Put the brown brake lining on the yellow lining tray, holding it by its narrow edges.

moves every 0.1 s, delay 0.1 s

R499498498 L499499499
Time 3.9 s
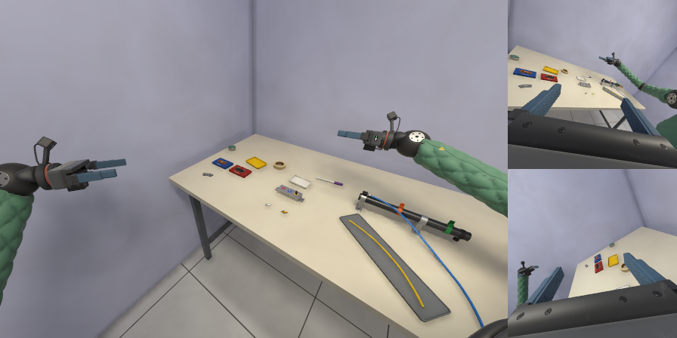C533 R585566415418507557556535575110e687588274 L405569359591507540541475412110e348650245

R493497503500499500500
R483497511501497501497e500474523
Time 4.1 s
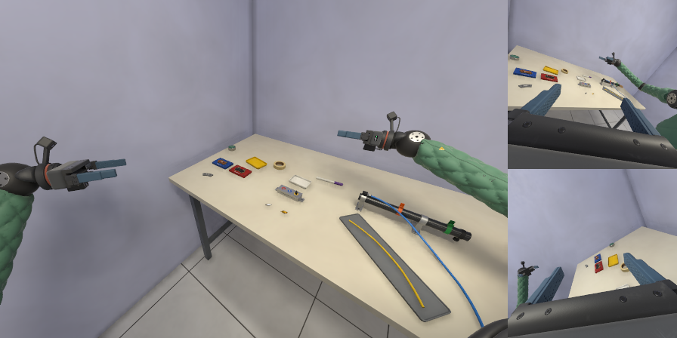C533 R585566415418507557555535576110e687588274 L405569359591507540541475412110e348650245

R480498513501497501500e500465526
R486498509e499471520 L499499499
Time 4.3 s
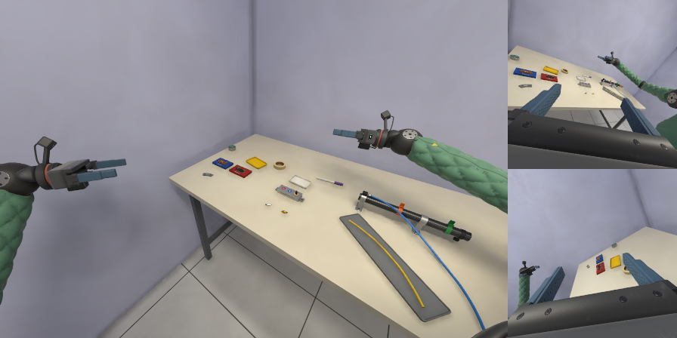C533 R580566419416506555553535577107e687583278 L405569359591507540541475412110e348650245

R491498504500499499500e499479514
R492498502500498499500e498483514
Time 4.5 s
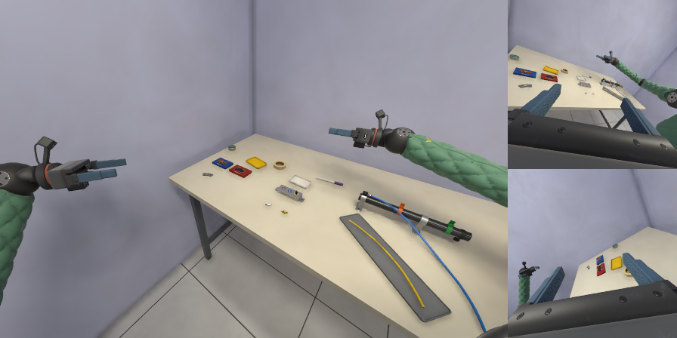C533 R578566421416506554552535578107e687577281 L406569359591507540541475412110e348650245

R492499502e498484513
R493499503501499499500
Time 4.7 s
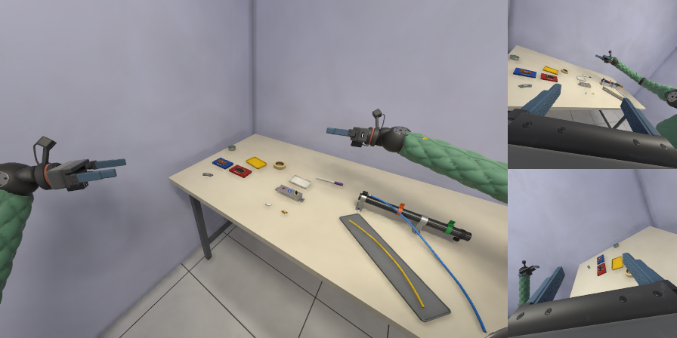C533 R576566422415506553551535579107e687574284 L405568359591507540541475412110e348650245

R493499503
R492498502500499499500
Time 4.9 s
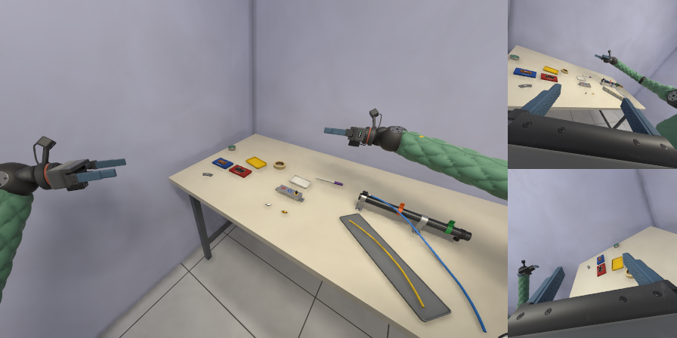C533 R574566424415507552551534579107e686571286 L405568359591507540541475412110e348650245

R492499502
R492499503500498500500
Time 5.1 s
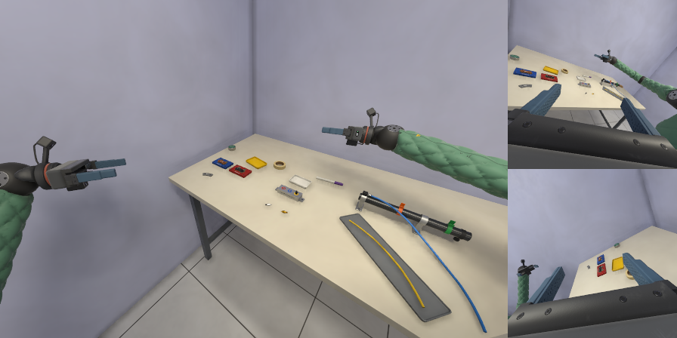C533 R572566425415507551551534579107e686570288 L405568359591507540541475412110e348650245

R490500504500498499495
R484501507500497498500e486529523 L500499499
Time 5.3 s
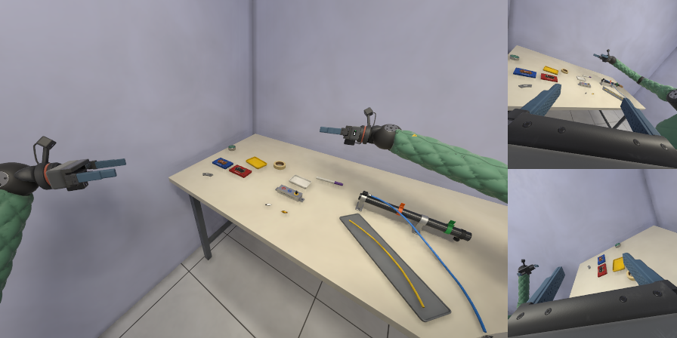C533 R570567426414507550549534580107e685573291 L405568359591507540541475412110e348650245

R479501510500497497500e482537527
R475503512500497497500e478536532
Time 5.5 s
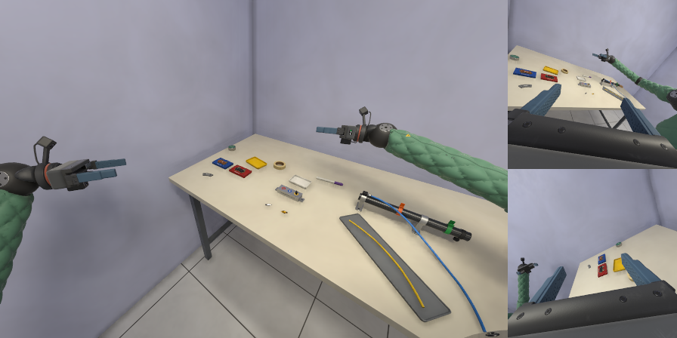C533 R567567428413509548548533581102e682578294 L406569359591507540541475412110e348650245

R474502513500496496494e475534534
R465505516501495494500e464544543
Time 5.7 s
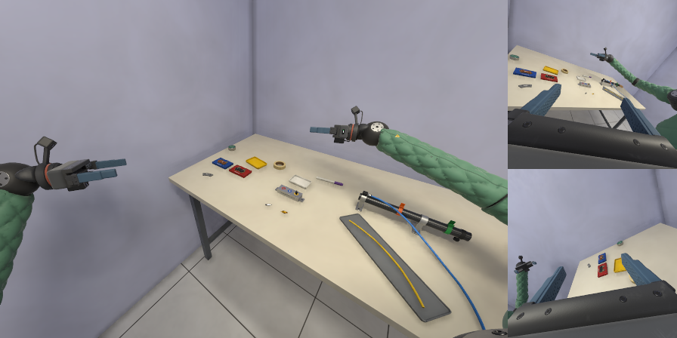C533 R561568431412511546547532582096e678585300 L406569359591507540541475412110e348650244

R456509521500495492493e457541550
R451511522500495491500e457526551
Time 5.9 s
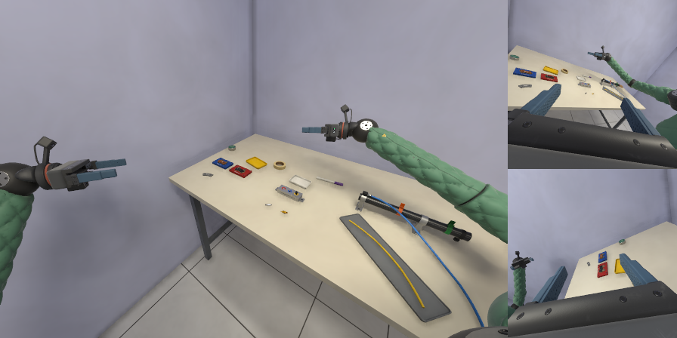C533 R553570436411516542545529584089e672594309 L406569359591507540541475412110e348650245

R452511521500495490493 L499499498
R451513520500496489500
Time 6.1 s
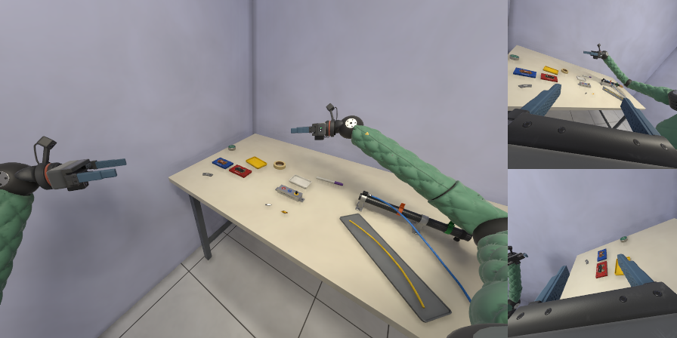C533 R542573441410522538543526586082e663599319 L406569359591507540541475412110e348650244

R452514519500497489493 L499498498
R451516518500498489500
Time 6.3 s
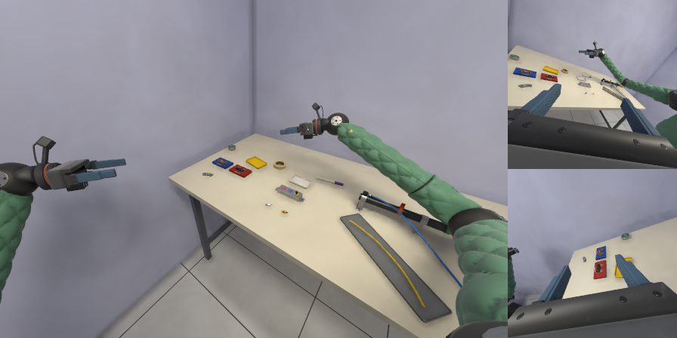C533 R532576445411530536543523588075e655600328 L406568358591507540541475412110e348650244

R453517518500499489493
R453518518499499488500
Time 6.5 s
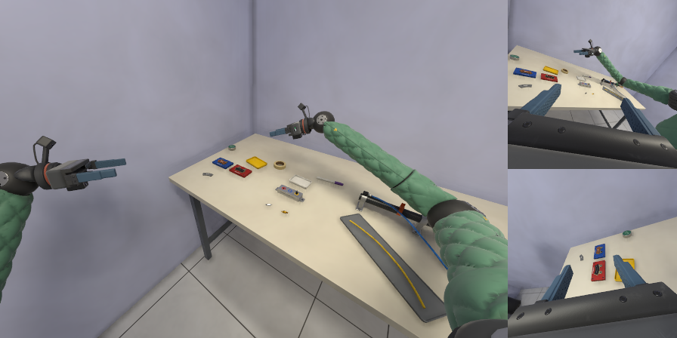C533 R521580450413537534543519588068e647601337 L406568359591507540541475412110e348650244

R453519517499500487496
R454520516499501487500
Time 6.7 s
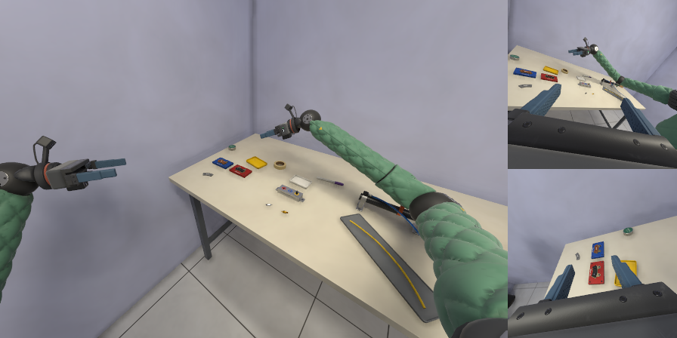C533 R510585454417545533544516589064e638600344 L406568358591507540541475412110e348650244

R454521516499502487496
R455522516499502487500
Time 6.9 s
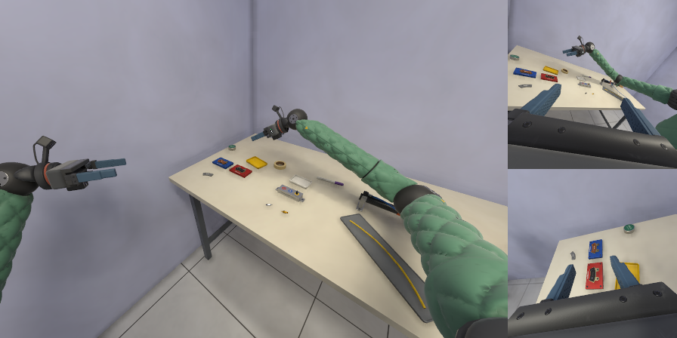C533 R500590458422553533546512588060e630598351 L406568358591507540541475412110e348650244

R456523515498503488500
R456525514498504488500
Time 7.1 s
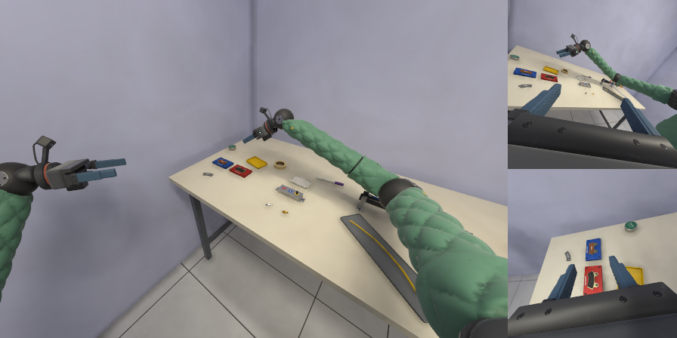C533 R490595461428561533548509587060e620597358 L406568358591507540541475412110e348650244

R456527514498504487500
R457528514497505488500
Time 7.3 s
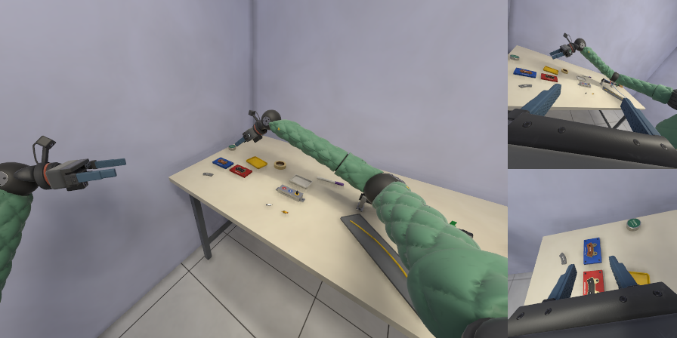C533 R480601465435568534551506586060e610595363 L406568358591507540541475412110e348650244

R459529514497505489500
R464529512497505490500
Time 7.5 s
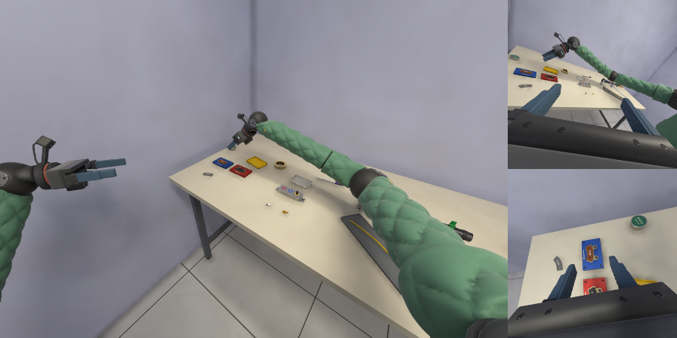C533 R471607468442574535554503584060e599593367 L406568358591507540541475412110e349650244

R468527510497505491500
R478522507499504495500
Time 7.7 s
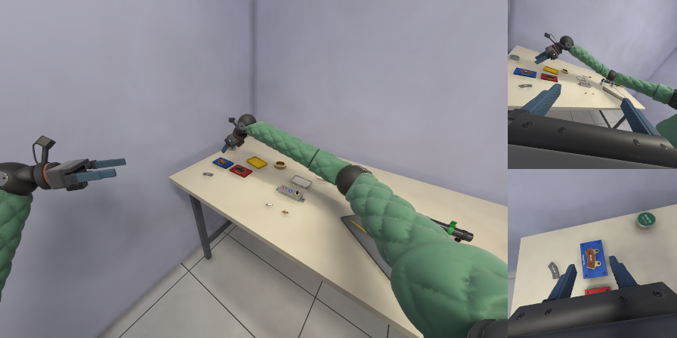C533 R463614471449579535557501582060e589592371 L406568358591507540541475412110e349650244

R486515504500503498500
R495507501500502500500
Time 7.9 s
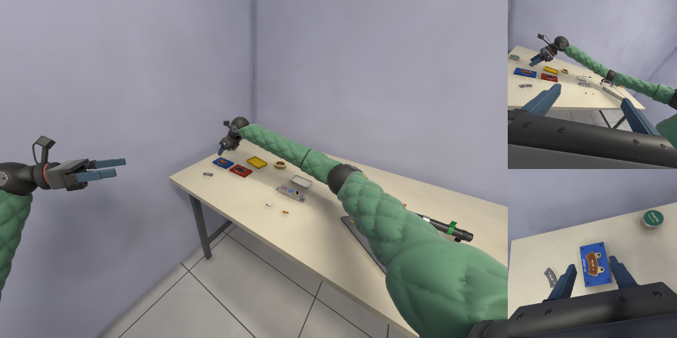C533 R459618473453581535560499580060e582592372 L406569358591507540541475412110e349650243

hold
hold
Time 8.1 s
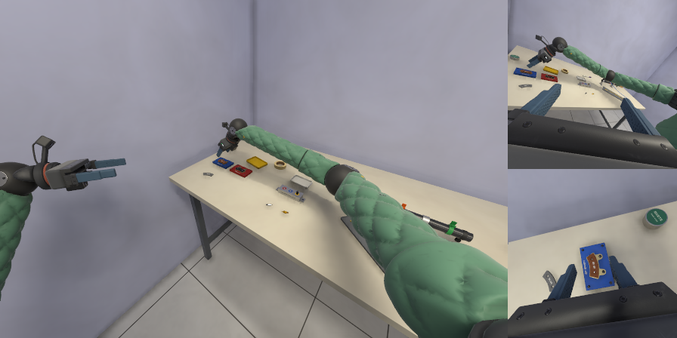C533 R457620473453581536561500580060e580592372 L406568358591507540541475412110e349650243

R501499499
hold
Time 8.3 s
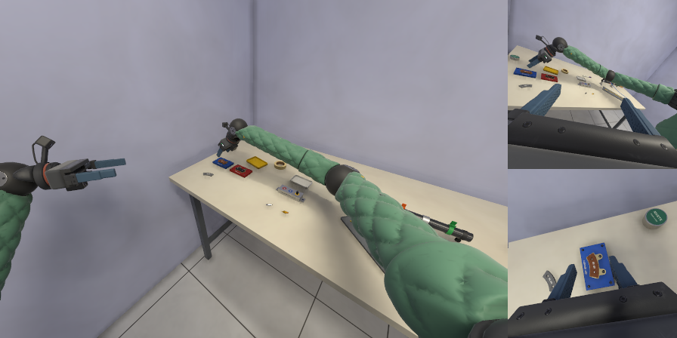C533 R457620473453581536561500580060e580593372 L406568358591507540541475412110e349650244

hold
R501498499
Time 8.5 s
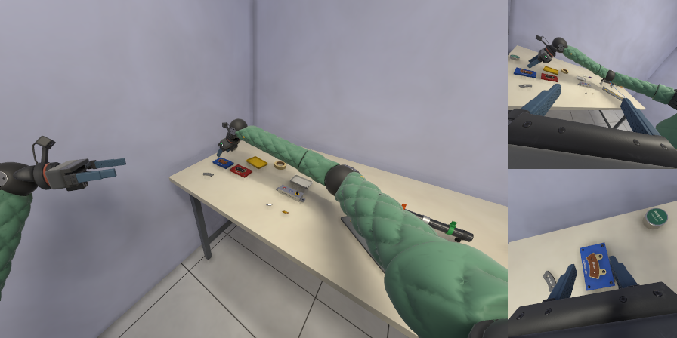C533 R457620473453581536561500579060e580593372 L406568358591507540541475412110e349650244

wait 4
R501498499
R502496499
hold
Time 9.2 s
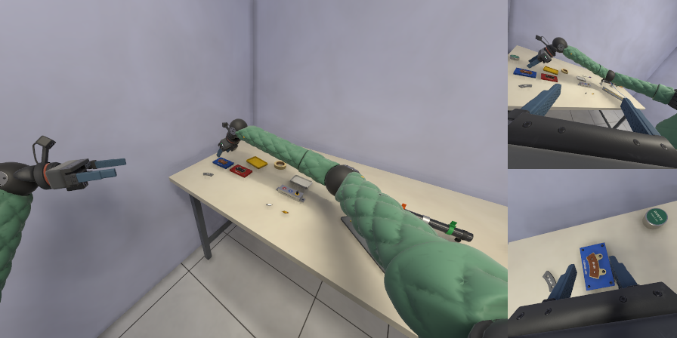C533 R457620473453581536561500579060e580593372 L406568358591507540541475412110e349650244

hold
hold
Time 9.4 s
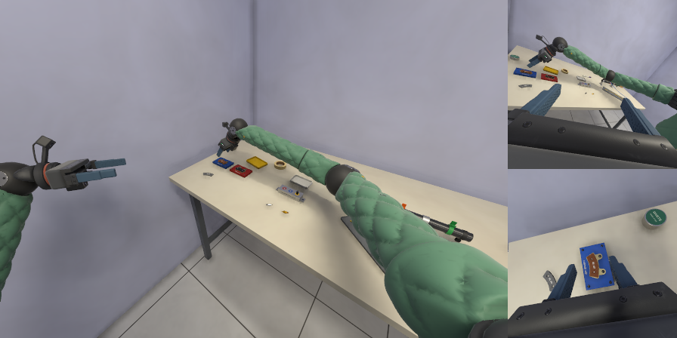C533 R458619473453581536561500580060e580592372 L406568358591507540541475412110e349650244

R497508501500500500486
R493517503500500500481
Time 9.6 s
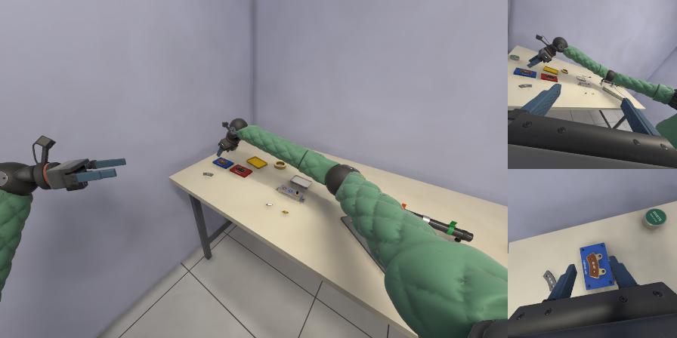C533 R458619473453581536561500580060e580592372 L406568358591507540541475412110e349650244

R493522503
R496520502
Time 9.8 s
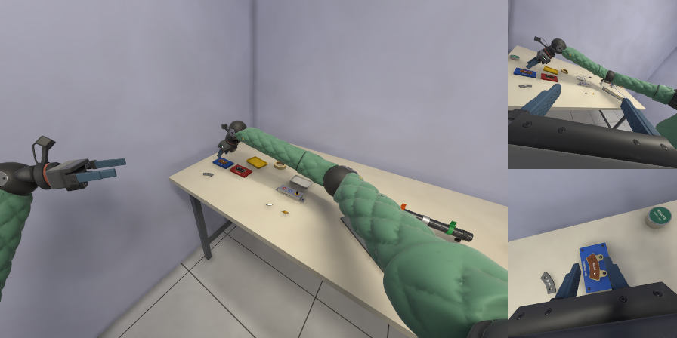C533 R456623474453581536561500580041e578594372 L406568358591507540541475412110e349650244

R500515501
R501508499
